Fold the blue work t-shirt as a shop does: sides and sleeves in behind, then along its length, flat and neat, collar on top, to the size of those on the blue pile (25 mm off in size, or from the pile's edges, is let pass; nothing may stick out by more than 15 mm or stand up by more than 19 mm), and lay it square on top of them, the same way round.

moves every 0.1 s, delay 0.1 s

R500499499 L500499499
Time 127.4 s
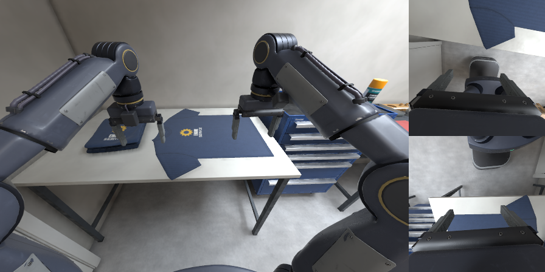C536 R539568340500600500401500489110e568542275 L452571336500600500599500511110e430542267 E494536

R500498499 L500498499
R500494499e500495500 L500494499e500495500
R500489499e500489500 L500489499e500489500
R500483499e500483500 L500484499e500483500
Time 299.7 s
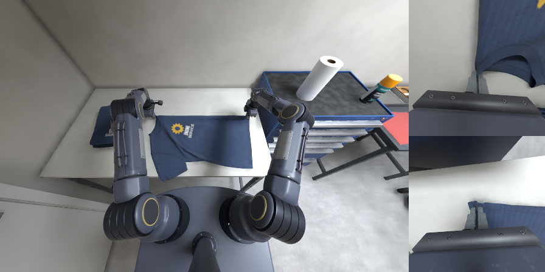C557 R576690410500599514501514401004e584599330 L411690409500599514501514401003e431595333 E500557

hold
hold
R500500499500500500516 L500499499500500500517
hold
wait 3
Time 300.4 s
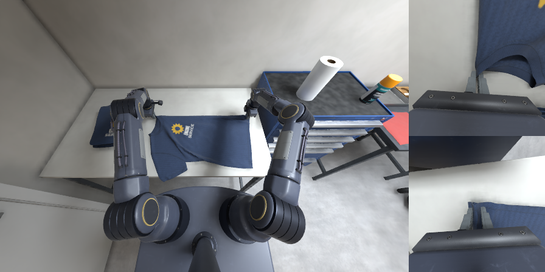C557 R576690410500599514501514401021e584599330 L411690409500599514501514401011e431595333 E500557

hold
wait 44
R500496500500500500506 L499497499500500500506
R502491502 L498492501
R503484502499500500510 L497485502499500500510
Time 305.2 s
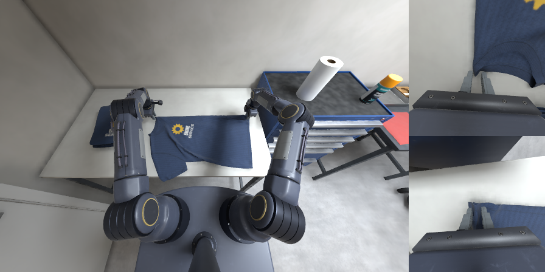C557 R576689410500599514501514401020e584599330 L411689409500599514501514401020e431595333 E500557

R503478501 L496478502
R502477498498500500500 L497478498498500500500
R500482492 L499482494
R499485487498500500505 L502487490499501500504
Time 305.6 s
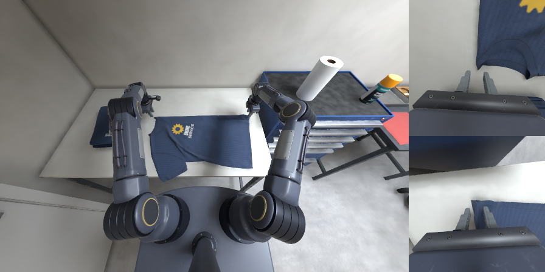C557 R577681410500599512501512401030e584596329 L410681409500599512501512401030e431593333 E500557

R498485483 L502487487499500500500
R497484479498500500503 L502486484498500500503
R497488476498501500500 L502487482498500500500
R496493473498501501500e511484488 L503490479498501500500
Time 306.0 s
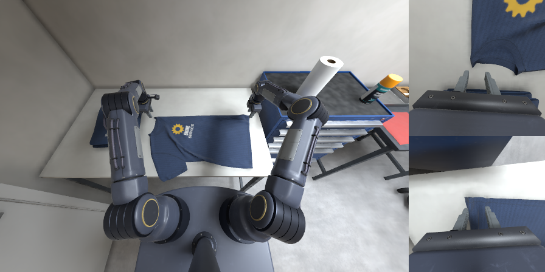C557 R576675403500600510501510400038e586588326 L411676404500599510501510401037e431585330 E500557

R496497469498502501500 L504494476498501500500
R496499466498502500500 L505497475498501500503
R495500465498502500500 L505499474498502500500e505483492
R494501463498502500503 L504501472498503500500
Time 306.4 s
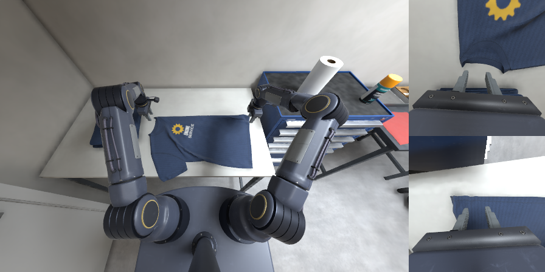C557 R575675391500600507498507400038e590579320 L412674395500600507499507400040e432576326 E500557

R494501462498502500500 L505501471498503500500
R494502460498502500504 L505502470498502500503
R494503460498503500500 L506503470498502500500
R494505460498503500500 L506504470498502500500
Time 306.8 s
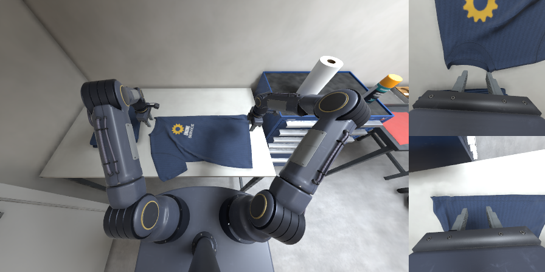C557 R572676375500600505495505400042e592571313 L415675383500600505495505400043e433568322 E500557

R494505461498502500500 L506505471498503500500
R495506463498501501500 L505506473
R495507465498502501500 L506508474498502500500
R495508467498502500503 L505508476498502500503
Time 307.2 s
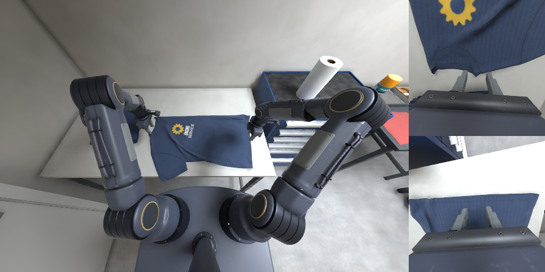C557 R570678359500600502492502400042e593565308 L417678372500600503492503400043e433563318 E500557

R496507471 L505508479
R496507475499501500500 L504507482499501500500e504498499
R497506480 L503506484499501500500
R498505485499501500500 L502505488499501500500
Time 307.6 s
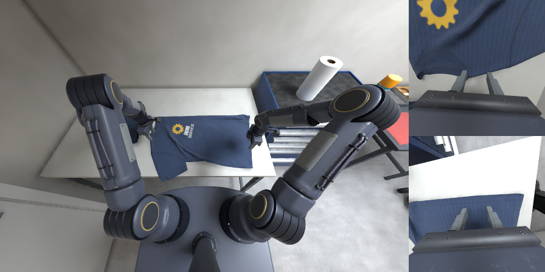C557 R568682348500600500490500401045e592561305 L419681364500600501490501401046e433561317 E500557

L501502494
hold
hold
R499503497 L500503497
R499507494e503505503 L499507495
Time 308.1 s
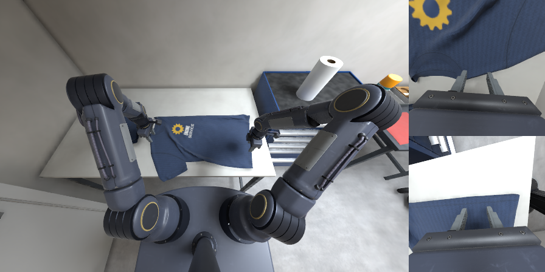C557 R568682346500600500489500401045e592561305 L419682362500600500489500401046e433561317 E500557

R499512492 L499512493500501500500
R499514491500501500500 L499514492
R498514491 L498514492
R498513492 L498514493
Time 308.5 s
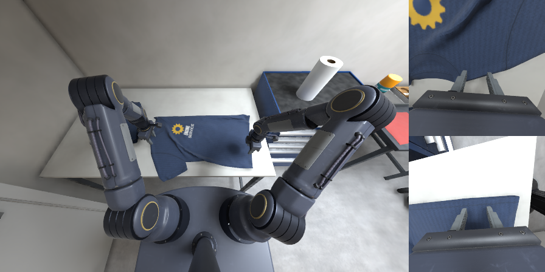C557 R568687343500600500489500401045e592563307 L419687359500600500488500401046e432563318 E500557

R499512495 L499512495500501500500
R500510497501501500500 L500510497
R500508498 L500507499
R500506499500500500500 L500506499
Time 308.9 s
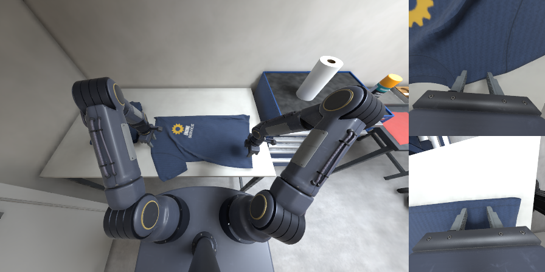C557 R567692341500600500488500401045e591566310 L419692358500600500487500401046e431566320 E500557

R500504500 L500504499
L500502499
R500503499 L500502499
hold
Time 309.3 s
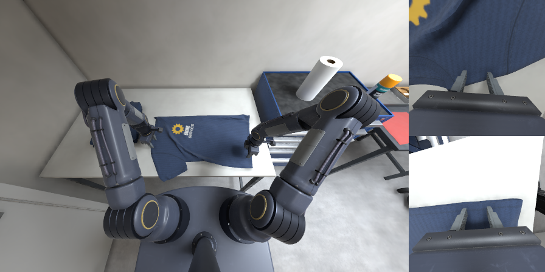C557 R567694341500600500488500401045e591567311 L419694358500600500487500401046e431567321 E500557

hold
R500502499500500500494 L500502499500500500494
hold
hold
hold
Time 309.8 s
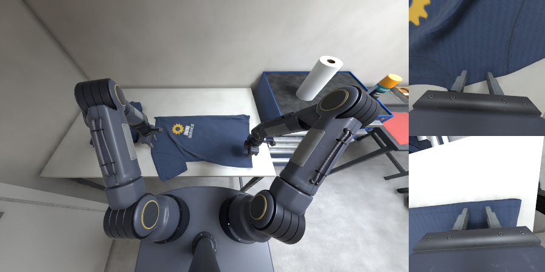C557 R567694341500600500488500401040e591567311 L419694358500600500488500401046e431567321 E500557

hold
hold
hold
hold
hold
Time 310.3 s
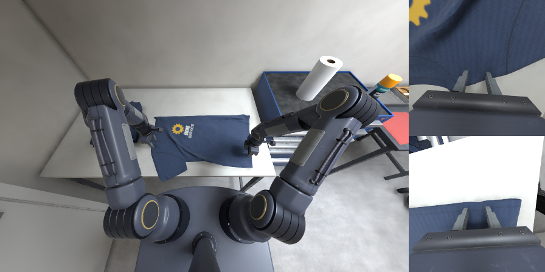C557 R567694341500600500488500401040e591567311 L419694358500600500487500401040e431567321 E500557

hold
R500502499500500500494 L500502499500500500494
hold
hold
hold
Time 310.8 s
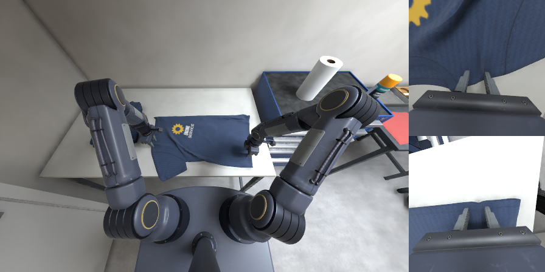C557 R567694341500600500488500401034e591567311 L419694358500600500487500401034e431567321 E500557

hold
hold
R500502499500500500494 L500502499500500500493
hold
hold
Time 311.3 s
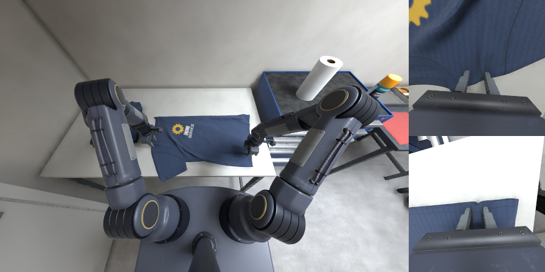C557 R567694341500600500488500401028e591567311 L419694358500600500487500401034e431567321 E500557

L500502498500500500504
hold
hold
R500502499500500500493 L500502499500500500494
hold
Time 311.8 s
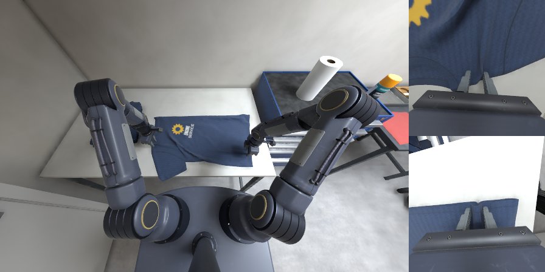C557 R567694341500600500488500401028e591567311 L419694358500600500487500401028e431567321 E500557

hold
hold
hold
hold
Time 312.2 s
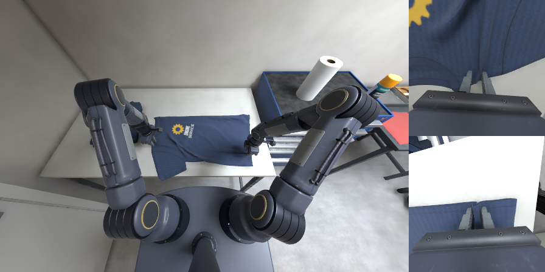C557 R567694341500600500488500401022e591566311 L419694358500600500487501401022e431567321 E500557

R500502498500500500494 L500502498500500500494
hold
hold
hold
R500502499499501500494 L499502498499500500493
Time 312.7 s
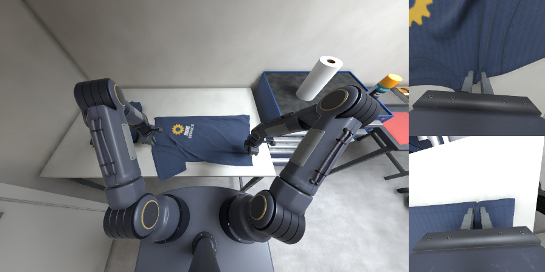C557 R567694341500600501488501401016e590566311 L419694358500600501487501401016e431567321 E500557

hold
R501502499500500500497
hold
L500502499500500500495
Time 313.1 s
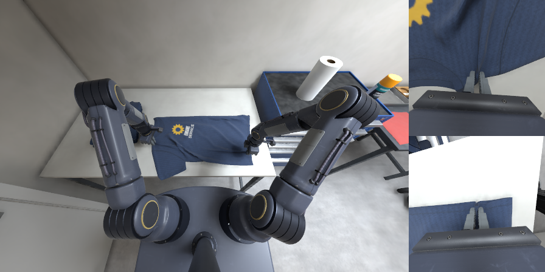C557 R567694341500600500488500401007e591567311 L419694358500600500487500401010e431567321 E500557

L500502499500500500495
hold
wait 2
L499502498500500501490
hold
